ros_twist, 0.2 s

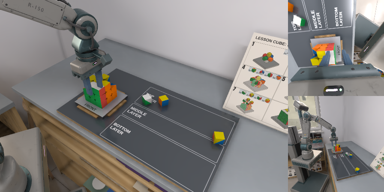R 393 175 910, 1 0 -100, -85 -53 -1, 39. Camera 325 -405 1351, 31 70 -65, 92 -40 1

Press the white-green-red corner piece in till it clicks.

twist: {linear: {x: 0.000, y: 0.004, z: -0.034}, angular: {x: 0.00, y: 0.00, z: 0.00}}
gripper: {position: 0.039}
